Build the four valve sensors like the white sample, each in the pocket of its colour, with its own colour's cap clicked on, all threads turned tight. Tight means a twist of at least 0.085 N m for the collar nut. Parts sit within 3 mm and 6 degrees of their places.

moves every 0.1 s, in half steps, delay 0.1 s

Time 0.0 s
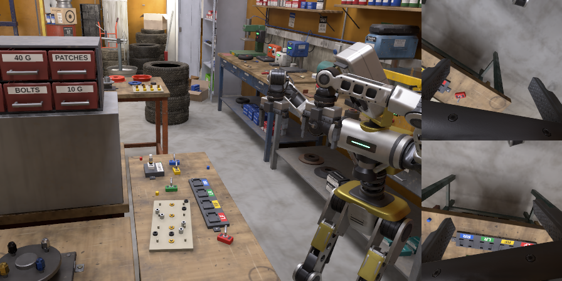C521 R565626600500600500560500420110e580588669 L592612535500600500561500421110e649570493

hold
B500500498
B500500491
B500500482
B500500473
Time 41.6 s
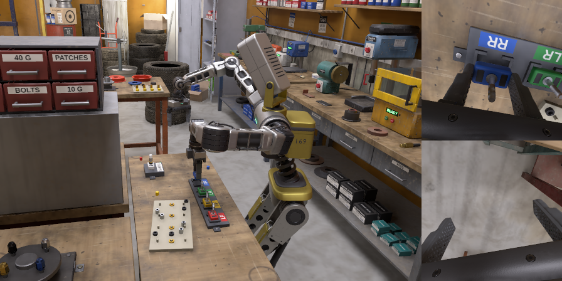C521 R462661715500600500424500435110e530585730 L490678598503600503524502403049e505609528

L500514500512500488500
L501514502
L501514502
L502508499
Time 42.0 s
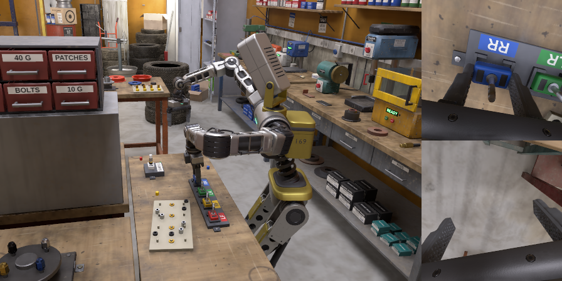C521 R462661714500600500424500435110e530585730 L490682598510599509525507403049e506613525

L501504497497500499500
L501502497490500498500
L500502500485500496500
L498502501
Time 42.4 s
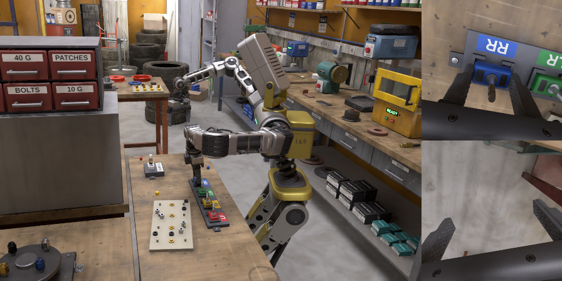C521 R462661714500600500424500435110e530585730 L490682598511599505524502403049e505613527

L496502500498500501500
L497506499499500507500
L500508500496500515500
L500508500497500517500
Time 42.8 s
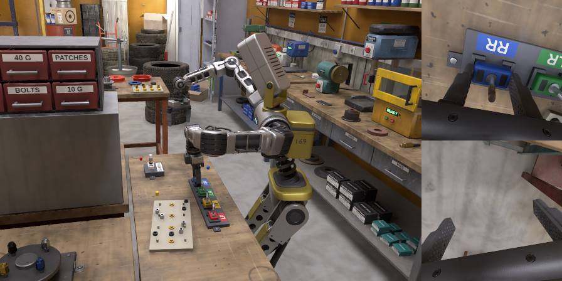C521 R462661714500600500424500435110e530585730 L490684598508600501524499403049e503613529

L500508500498500514500
hold
hold
hold
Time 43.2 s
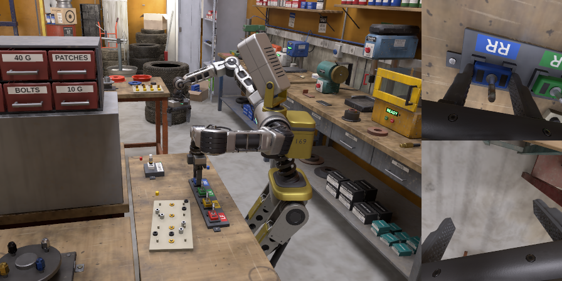C521 R462661714500600500424500435110e530585730 L490685598500600500524500403049e503612530

L500502500500500500513
hold
hold
hold
